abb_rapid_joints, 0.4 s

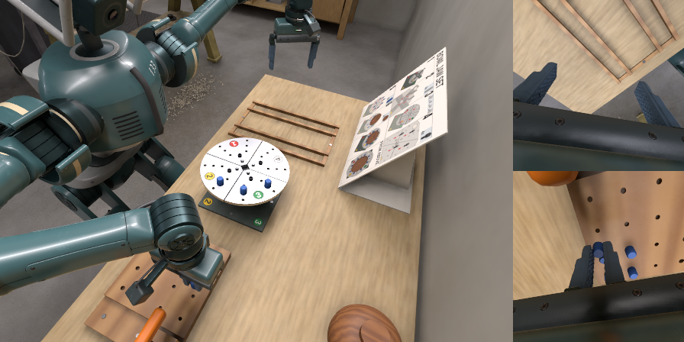R joints 124 58 -120 109 -74 85 -44, 426 -279 73, 0 0 -100, -100 0 0, 14. L joints 149 65 -125 105 -63 104 158, 380 348 204, 0 1 -100, -84 -54 -1, 106. Torso joints 256. Base. Camera 592 -429 617, -24 62 -75, 91 41 5
T_ROB_R: MoveAbsJ [124.1,57.6,-119.5,109.4,-73.5,84.6,-43.7], vmax, fine, tool0;
T_ROB_R: g_MoveTo 14.5;
T_ROB_L: MoveAbsJ [149.0,64.8,-124.8,104.9,-63.5,103.9,158.3], vmax, fine, tool0;
T_ROB_L: g_MoveTo 106.2;
Set_torso [255.9];
Set_base [0.0,0.0,0.0];

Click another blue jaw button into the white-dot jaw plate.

T_ROB_R: MoveAbsJ [126.2,42.7,-114.9,103.8,-64.7,85.4,-35.8], vmax, fine, tool0;
T_ROB_R: g_MoveTo 0.5;
Set_base [0.0,0.1,0.0];
